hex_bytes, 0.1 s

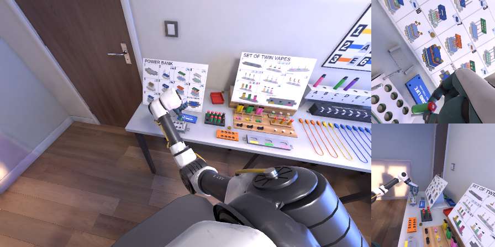R -17 541 541, 27 96 1, -3 0 100, 3, tips 15 34 124, 16 60 125, 6 45 63, -10 43 56, -22 41 51. Base. Head -32 47. Camera 646, 1 75 66, 100 -2 0

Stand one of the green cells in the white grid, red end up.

815800845800800800FFF800800800800800800800800800800800800800800800800800800800800
